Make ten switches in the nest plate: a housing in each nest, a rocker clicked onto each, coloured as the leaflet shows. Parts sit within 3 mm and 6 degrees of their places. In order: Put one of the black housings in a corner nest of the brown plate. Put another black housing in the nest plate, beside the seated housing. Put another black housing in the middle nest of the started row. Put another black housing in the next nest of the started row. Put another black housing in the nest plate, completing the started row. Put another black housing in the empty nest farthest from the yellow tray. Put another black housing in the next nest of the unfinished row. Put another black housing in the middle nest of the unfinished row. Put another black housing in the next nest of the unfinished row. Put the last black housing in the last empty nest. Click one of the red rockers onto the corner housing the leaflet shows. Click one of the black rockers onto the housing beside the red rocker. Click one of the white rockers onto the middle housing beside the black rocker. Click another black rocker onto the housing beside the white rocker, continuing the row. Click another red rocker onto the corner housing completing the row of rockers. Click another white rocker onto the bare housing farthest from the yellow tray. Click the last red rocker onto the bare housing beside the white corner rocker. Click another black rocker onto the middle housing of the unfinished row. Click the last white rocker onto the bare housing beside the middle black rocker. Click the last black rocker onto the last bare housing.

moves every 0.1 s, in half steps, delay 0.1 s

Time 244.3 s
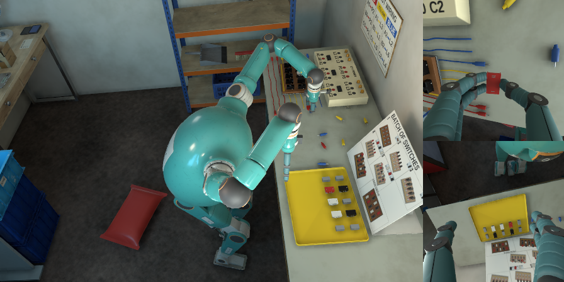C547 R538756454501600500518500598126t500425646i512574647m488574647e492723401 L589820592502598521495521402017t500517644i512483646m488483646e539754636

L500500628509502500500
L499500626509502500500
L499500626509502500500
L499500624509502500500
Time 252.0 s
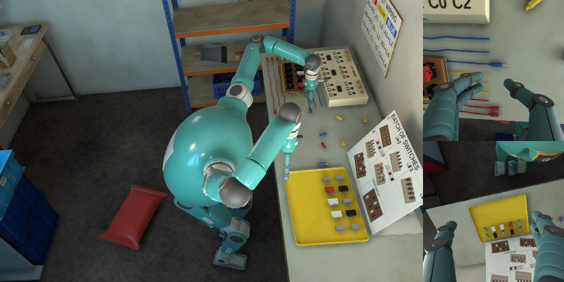C547 R538756454501600500518500598126t500425646i512574647m488574647e492723401 L589819597501600504496504400036t500527645i512474646m488474647e531756641

L502498368497498499500
L500502368
L500500369496498502500e581472420
L500500369e576472412
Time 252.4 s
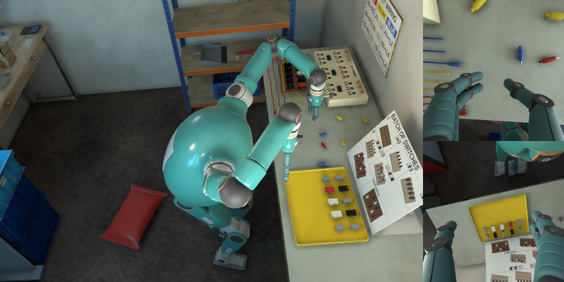C547 R538756454501600500518500598126t500425646i512574647m488574647e492723401 L590819568501600504497504400036t500527645i512474646m488474647e549750628

L502500368e571476403
L502500368497500499500e564482397
L501500367497498499500e557486392
L500500368e550492387
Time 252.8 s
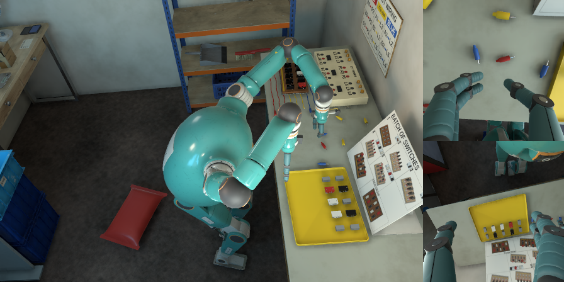C547 R538756454501600500518500598126t500425646i512574647m488574647e492723401 L590819536500600503497503400036t500527645i512474646m488474647e568744600

L500502369e540496385
L500502369497500499500e530500383
L500500369497498499500e522506381
L500498369497498499500e513510381
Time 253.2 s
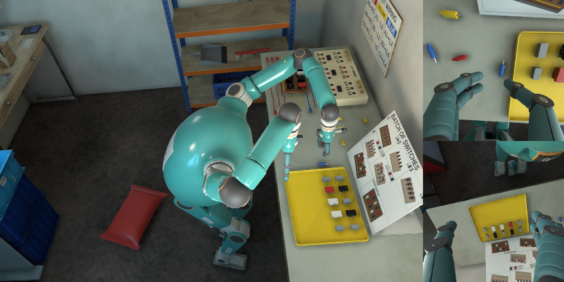C547 R538757454500600500518500598126t500425646i512574647m488574647e492723401 L590819511500600502498502400036t500527645i512474646m488474647e574744581

L500500369e503514379
L502500368e494520375
L501500371497498499500e484524378
L501500376e474528383
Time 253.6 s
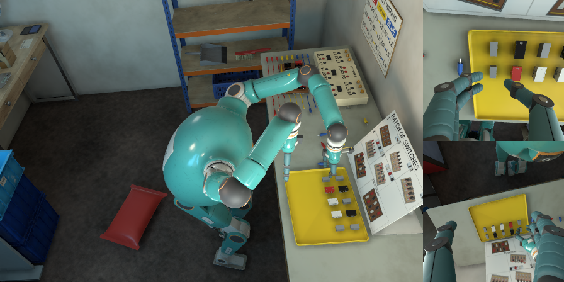C547 R538756454501600500518500598126t500425646i512574647m488574647e492723401 L591818480500600502499502400036t500527645i512474646m488474647e574749547

L502506394e469530395
L502514420497500499500
L501524454
L502534481
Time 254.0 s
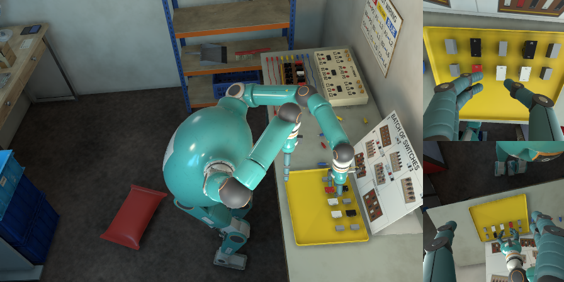C547 R538756454501600500518500598126t500425646i512574647m488574647e492723401 L591820460499600501500501400036t500527645i512474646m488474647e569754531

L502532495
L500522500
L500510500
hold
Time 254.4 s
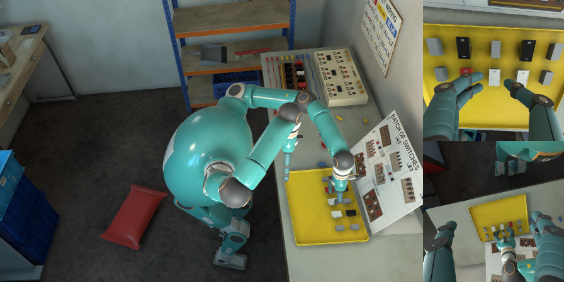C547 R538756454501600500518500598126t500425646i512574647m488574647e492723401 L591826458500600500500500400036t500527645i512474646m488474647e569758528

hold
hold
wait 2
L497506499
L496514497500498500500
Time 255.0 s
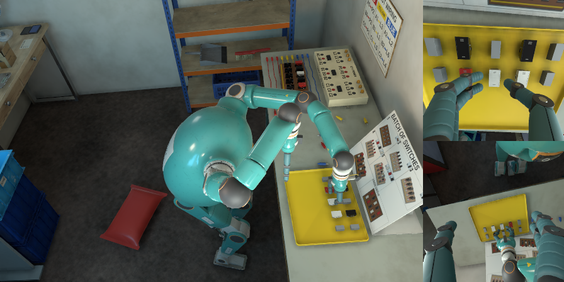C547 R538756454501600500518500598126t500425646i512574647m488574647e492723401 L591827458500600500500500400036t500527645i512474646m488474647e569758528

L495520496
L496522497
L497522499
L497518499t500496500i500504500m500504500
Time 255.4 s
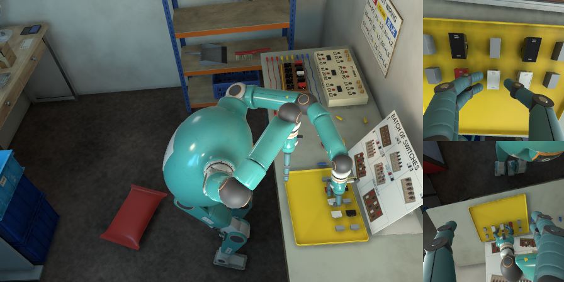C547 R538756454501600500518500598126t500425646i512574647m488574647e492723401 L590831457500600500501500400036t500527645i512474646m488474647e570760528

L500514500t500495500i500505500m500505500
L500510500t500495500
Lt500495500i500505500m500505500
L500502500t500497499i500502499m500502499
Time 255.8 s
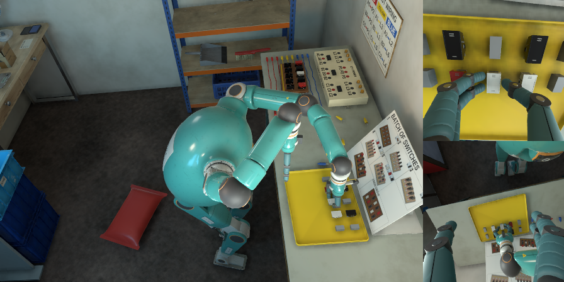C547 R538756454501600500518500598126t500425646i512574647m488574647e492723401 L590834457500600500501500400027t500522645i512479646m488478647e570762528

Lt500487496i500510497m500510497
Lt500496499i500503499m500503499
L500498500t500489497i500508498m500508498
L500492500t500483492i500514495m500514495
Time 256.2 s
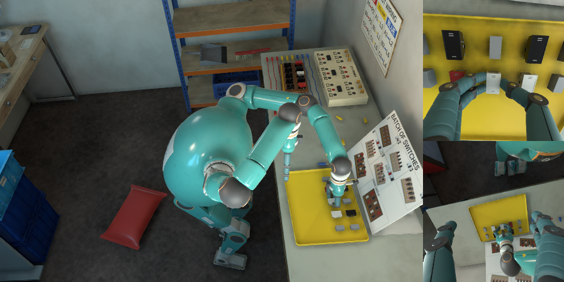C547 R538756454501600500518500598126t500425646i512574647m488574647e492723401 L590834457500600500501500400020t500518645i512481646m488481646e570762528

L500482500t500481492i500515495m500515495
L500468500t500484493i500514495
L500458500t500486494i500513496m500513496
L500454500t500487495i500512497m500512497
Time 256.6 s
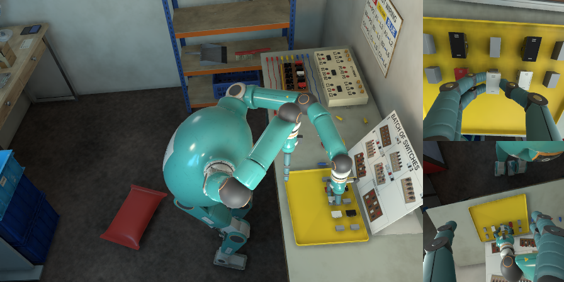C547 R538756454501600500518500598126t500425646i512574647m488574647e492723401 L590829457500600500501500400018t500517644i512482646m488482646e569760528

L500456500i500511497m500511497
L500464500t500488496i500510497m500510497
L500478500t500490496i500508497m500509497
L500490500t500492497i500507497m500507497
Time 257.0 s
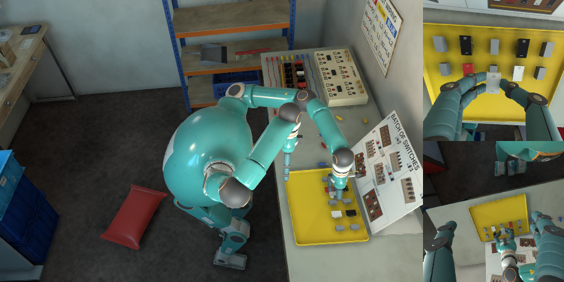C547 R538756454501600500518500598126t500425646i512574647m488574647e492723401 L590820457500600500501500400018t500517645i512482646m488482646e568755528

Lt500493498i500506498m500506498
Lt500494498i500505498m500505498
hold
Lt500490497i500507498m500507498
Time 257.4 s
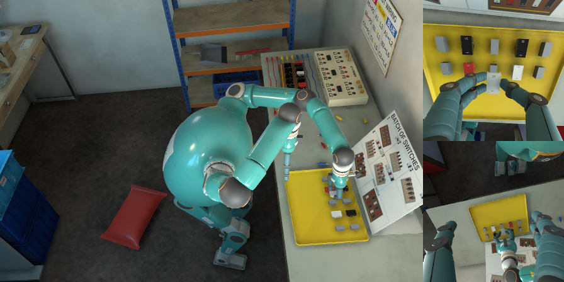C547 R538756454501600500518500598126t500425646i512574647m488574647e492723401 L590820457500600500501500400019t500518645i512482646m488482646e568755528

L501500506t500481492i500515495m500515495
L498500519502500499500t500471484i500523490m500523490
L498500548
L496500576503500501500i500524490m500524490
L497500603505500502500t500472485
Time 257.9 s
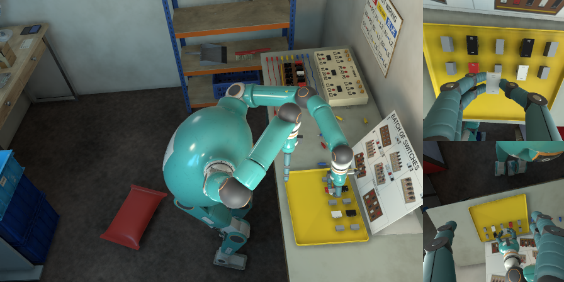C547 R538756454501600500518500598126t500425646i512574647m488574647e492723401 L589820462501600501501501400017t500516644i512483646m488482646e570753533

L494500620505502502500e522464608
L493498627504502500500
L493498627506502499500
L493500627507502501500
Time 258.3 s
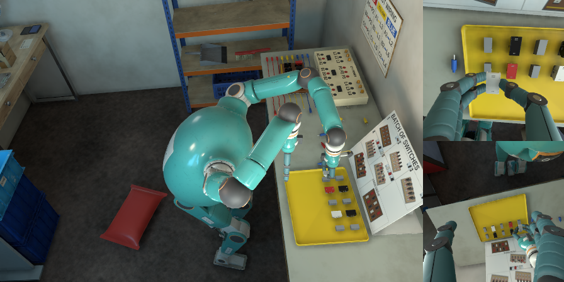C547 R538756454501600500518500598126t500425646i512574647m488574647e492723401 L588820486501600503500503400017t500516644i512482646m488482646e575746556

L492500625507502501500
L492500625507500501500e484488609
L493500627507500501500e475490609
L493500627505502502500e468496609
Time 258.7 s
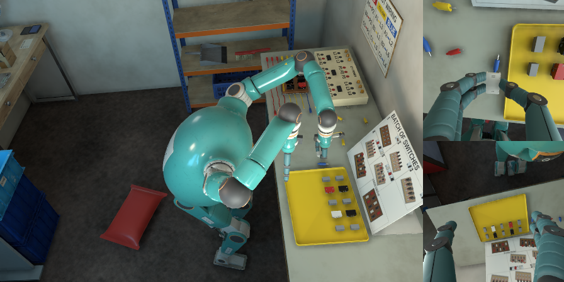C547 R538757454501600500518500598126t500425646i512574647m488574647e492723401 L587820514501600507499507400017t500516644i512482646m488482646e574743581

L493500627505502502500e462502610
L493500627507502501500e455508606
L492500625507502501500e448512601
L493500627507500501500e438516599
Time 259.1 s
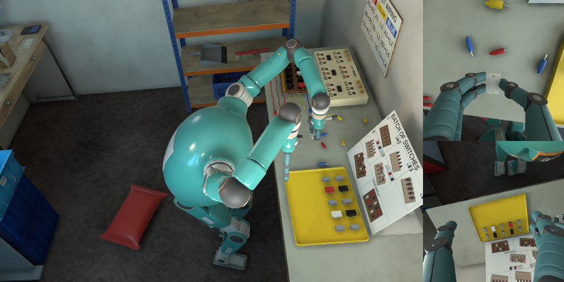C547 R538756454501600500518500598126t500425646i512574647m488574647e492723401 L585820545501599512498512401017t500516644i512482646m488482646e562744610

L495498626506500499500e430520596
L492500625506502499500e425528590
L493500627506502499500e419532584
L493500627507502501500
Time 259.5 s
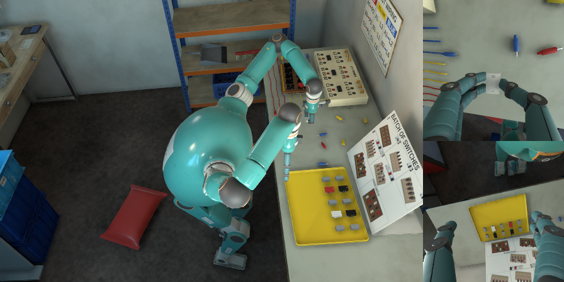C547 R538756454501600500518500598126t500425646i512574647m488574647e492723401 L583820569501599515497515401017t500516644i512482646m488482646e550748626

L493500627
L491502628507500501500
L493500627506502499500
L493500627506502499500e419536535
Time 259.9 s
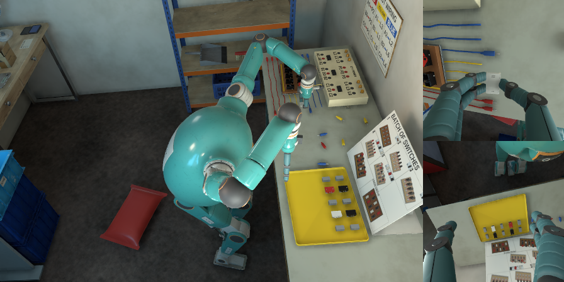C547 R538757454501600500518500598126t500425646i512574647m488574647e492723401 L582820596501598518496518402017t500516644i512482646m488482646e531756640

L493500627506502499500e424538528
L492500625507502501500e430534522
L492500625506502499500
L493500627506500499500
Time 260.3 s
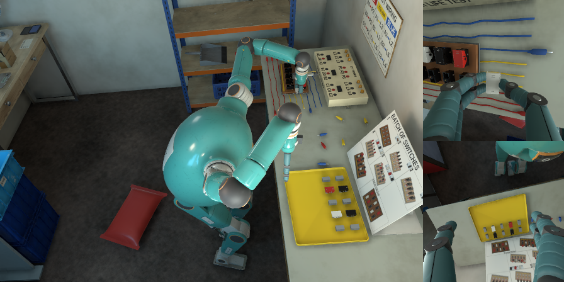C547 R538756454501600500518500598126t500425646i512574647m488574647e492723401 L580820623502598522495522403017t500516644i512482646m488482646e514763647

L493500627506500499500e454514506
L492498625507502501500e466516504
L492498625507502501500e474510502
L495500626506502499500e485506501
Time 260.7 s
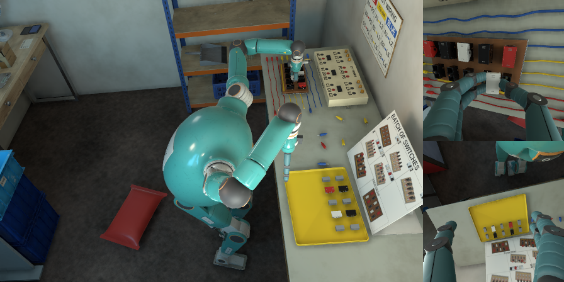C547 R538757454501600500518500598126t500425646i512574647m488574647e492723401 L578820651502597525494525403017t500516644i512482646m488482646e504767648

L493500627506502499500
L494498620506502499500
L494500611506502499500t500473486i500524489m500525489e506496499
L496502585506500499500e511498499
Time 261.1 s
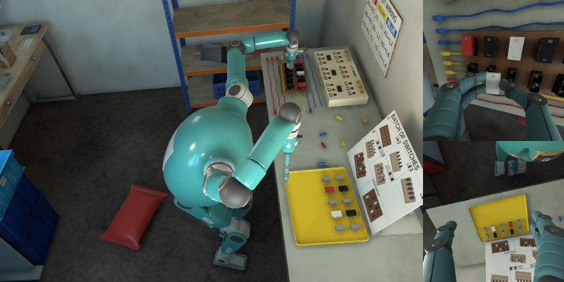C547 R538756454501600500518500598126t500425646i512574647m488574647e492723401 L577820678502596528493528404017t500516644i512482646m488482646e502767648

L500504556e511500499
L502512526
L502520508502502499500
L501520502
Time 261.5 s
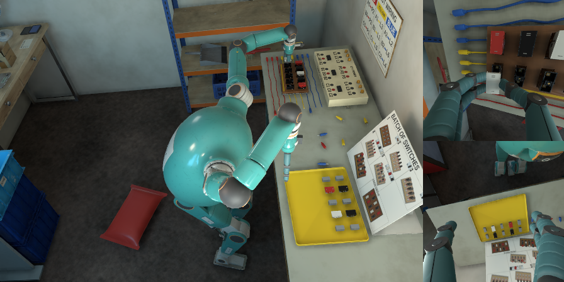C547 R538756454501600500518500598126t500425646i512574647m488574647e492723401 L576821691502595530493530405017t500516644i512483646m488483646e505767648

L500512500502500499500
hold
L502502499
hold
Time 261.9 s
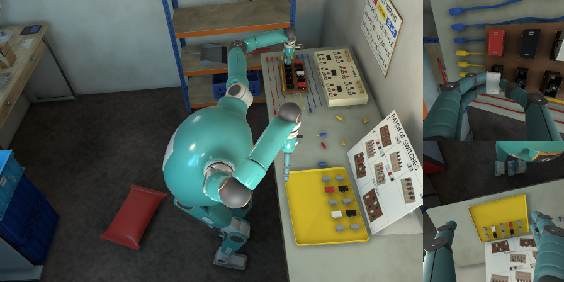C547 R538756454501600500518500598126t500425646i512574647m488574647e492723401 L576824692502595531493532405017t500516644i512483646m488483646e504767648

hold
hold
L501504497
L501508497500498500500
L502510499
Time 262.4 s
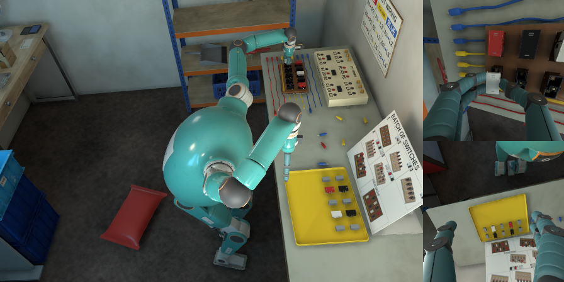C547 R538756454501600500518500598126t500425646i512574647m488574647e492723401 L576824691502595531493532405017t500516644i512483646m488483646e504767648

L502508499
L502506499
L500506500
hold
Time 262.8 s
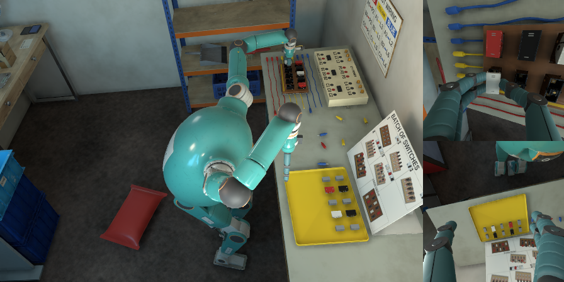C547 R538756454501600500518500598126t500425646i512574647m488574647e492723401 L577826691502595532494532405017t500516644i512483646m488483646e505767648

L499502503498500501500
L500500504494500501500
L501500506487500500500
L499500507480500501500
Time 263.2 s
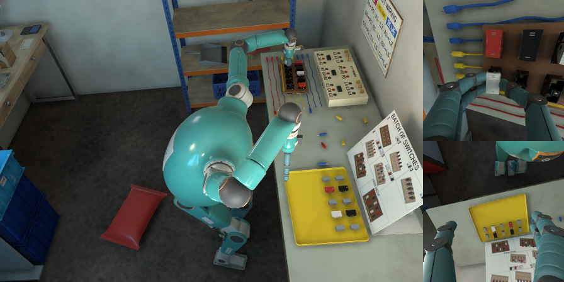C547 R538756454501600500518500598126t500425646i512574647m488574647e492723401 L577827691502596530494530405017t500516644i512483646m488483646e506766648

L502500508474500502500
L502502508474500502500
L501504506476500501500
L499506503484500499500
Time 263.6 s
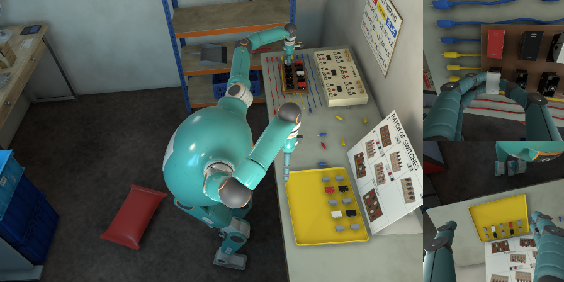C547 R538756454501600500518500598126t500425646i512574647m488574647e492723401 L577827693500599513493513401017t500516644i512483646m488483646e512765648

L500506500491500500500
L500504500
hold
hold
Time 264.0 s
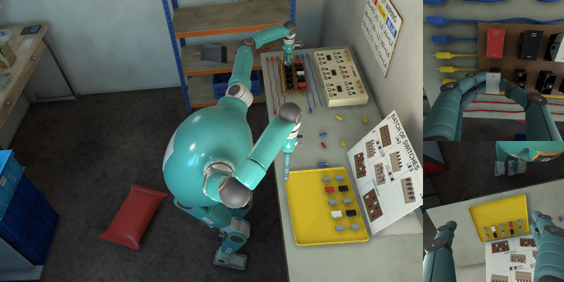C547 R538756454501600500518500598126t500425646i512574647m488574647e492723401 L577828693500600504493504400017t500516644i512483646m488483646e516764647

hold
L500508500
L500514500
L502516499
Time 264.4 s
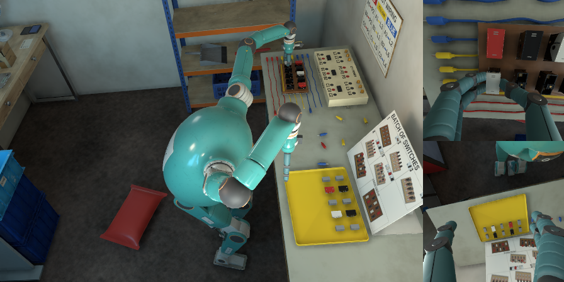C547 R538756454501600500518500598126t500425646i512574647m488574647e492723401 L576829693500600504493504400017t500516644i512483646m488483646e516764647

L502522499t500474487i500525489m500525488
L501522502t500472485i500523490m500524490e506494499
Le505490497
L503514501
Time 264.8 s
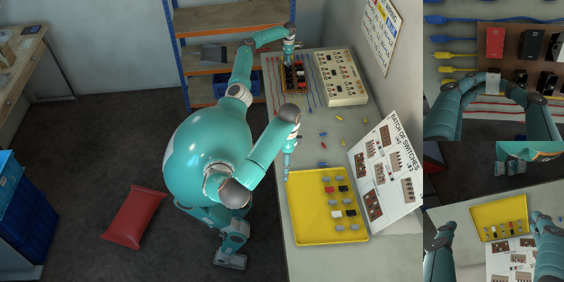C547 R538756453501600500518500598126t500425646i512574647m488574647e492723401 L576829693500600504493504400016t500516644i512483646m488483646e517764647

L503506501
L503500501
L502494499
L502490499
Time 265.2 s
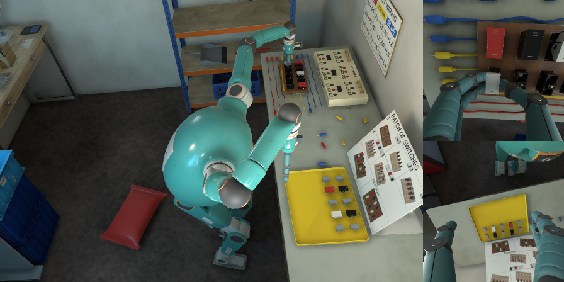C547 R538757454501600500518500598126t500425646i512574647m488574647e492723401 L576829693500600504493504400017t500516644i512482646m488482646e517763646

L502490499
hold
hold
hold
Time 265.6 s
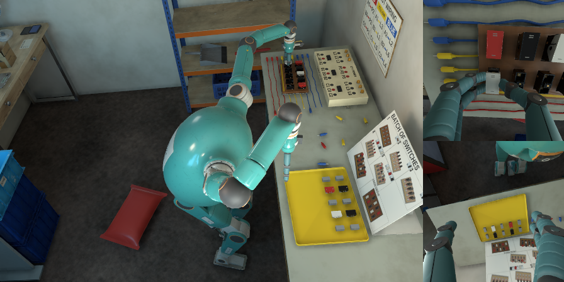C547 R538756454501600500518500598126t500425646i512574647m488574647e492723401 L577827693500600504493504400017t500516644i512482646m488482646e517763646

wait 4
L500502500
L500504500
L500506500
L498506501
L494506501
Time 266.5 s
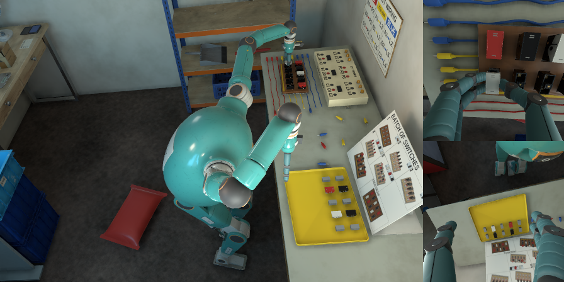C547 R538756454501600500518500598126t500425646i512574647m488574647e492723401 L577828693500600504493504400017t500516644i512482646m488482646e517762646

L494508501
L492512502
L492514502
hold
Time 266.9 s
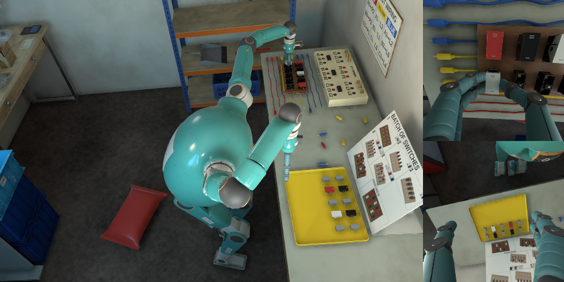C547 R538757454501600500518500598126t500425646i512574647m488574647e492723401 L577828692501600505493505400017t500516644i512482646m488482646e517763646

hold
L492510502
L492508502
L492506502
hold
L492508502
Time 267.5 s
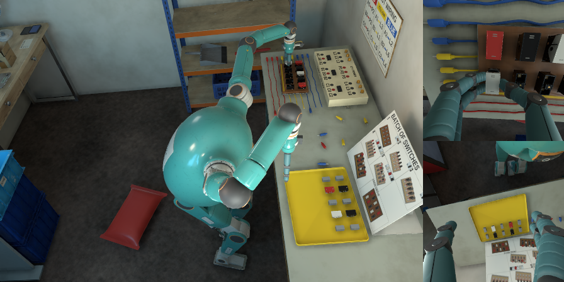C547 R538757454500600500518500598126t500425646i512574647m488574647e492723401 L577828693501600504493505400017t500516644i512482646m488482646e517762646

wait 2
L494506501
L496502502
L498500501
L500500500
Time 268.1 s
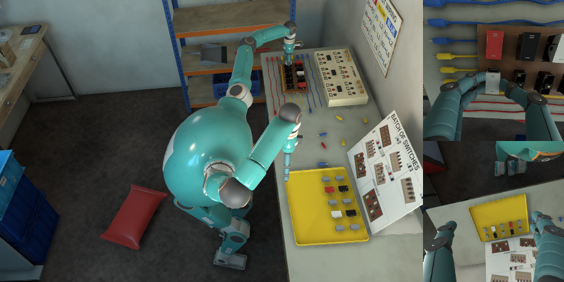C547 R538756454501600500518500598126t500425646i512574647m488574647e492723401 L577828693500600504493504400017t500516644i512482646m488482646e517762646

hold
hold
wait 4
L502500499502500499500
L500500500502500495500
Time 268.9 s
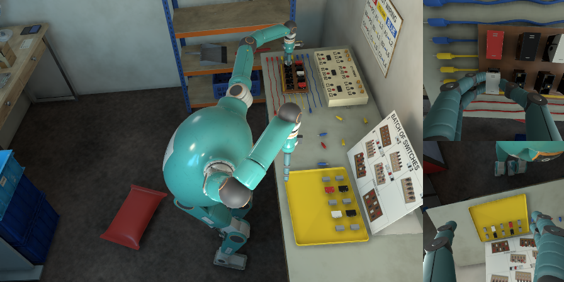C547 R538756454501600500518500598126t500425646i512574647m488574647e492723401 L577828693500600504493504400017t500516644i512482646m488482646e517762646

L498500501501500488500
L496502500499500485500
L494504501499500485500
L494502501499500485500
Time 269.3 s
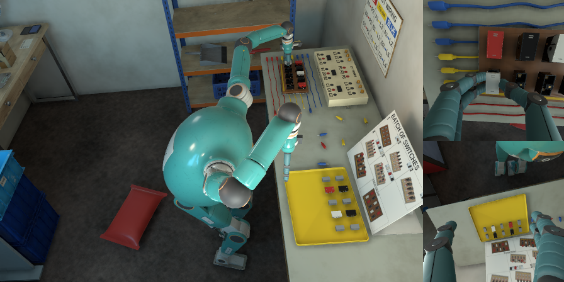C547 R538756454501600500518500598126t500425646i512574647m488574647e492723401 L577828693508600505494505400017t500516644i512482646m488482646e511763647

L496502500497500486500
L496502500498500487500
L496502500500500491500
L498504501499500494500
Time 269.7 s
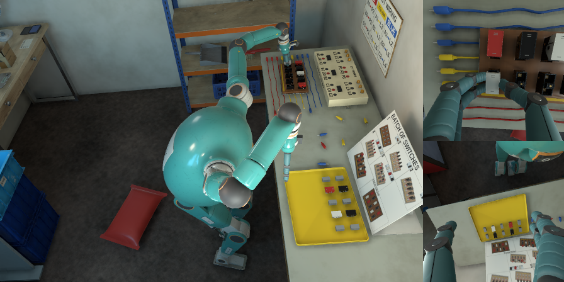C547 R538756454501600500518500598126t500425646i512574647m488574647e492723401 L576828693518598504494505400017t500516644i512482646m488482646e505765648

L498504501
L500506500
L500504500501500502500
L500504500501500506500
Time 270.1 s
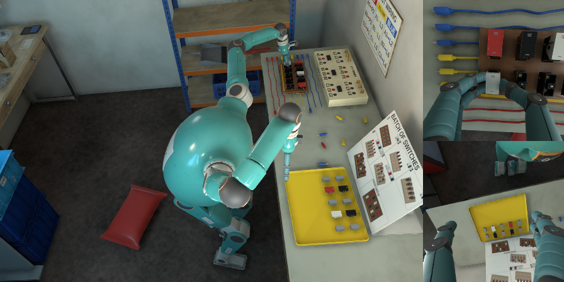C547 R538756454501600500518500598126t500425646i512574647m488574647e492723401 L576829693520598503494505400017t500516644i512482646m488482646e503766648

L502504499501500511500
L502504499501500515500
L503506501500500518500
L503506501500500518500
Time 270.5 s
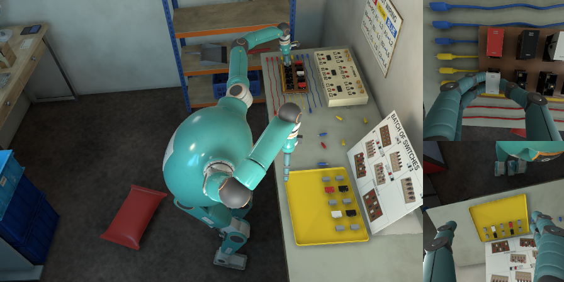C547 R538756454501600500518500598126t500425646i512574647m488574647e492723401 L576829693512599504494505400017t500516644i512482646m488482646e507764648

L503506501502500517500
L502506499502500513500
L500504500500500509500
L500502500499500503500
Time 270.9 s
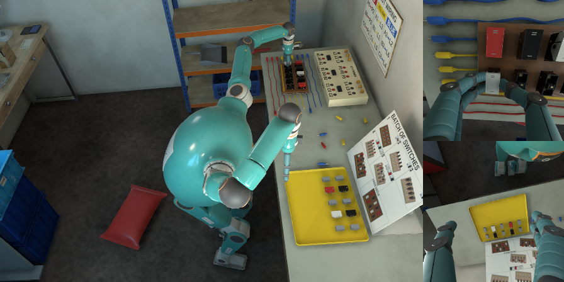C547 R538756454501600500518500598126t500425646i512574647m488574647e492723401 L576829693502600505494505400017t500516644i512482646m488482646e514763647

L500500500
hold
hold
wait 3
Lt500486494i500512496m500513496
